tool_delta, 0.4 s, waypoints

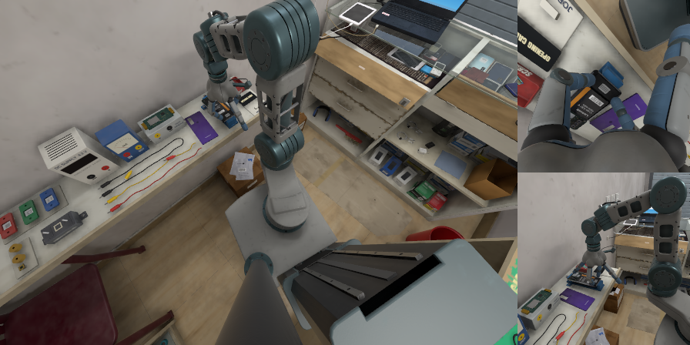R -133 557 515, 0 100 0, -74 0 -67, 46, tips 0 -33 157, 121 0 141, 0 32 157, -119 0 143. Base. Camera 1453, 0 92 40, 100 0 0

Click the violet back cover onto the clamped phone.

R492520484500500502501t500500500i503500497m500501500r495500495 B500500500
